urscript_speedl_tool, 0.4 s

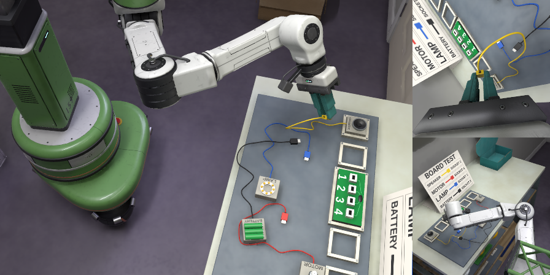R 291 908 665, 38 84 -39, -61 54 58, 15. Camera 1075, -1 84 54, 100 2 0

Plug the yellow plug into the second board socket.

speedl(in_tool([0.045, -0.084, 0.077, 0.31, -0.26, -1.67]), a=5)
rq_move(254)
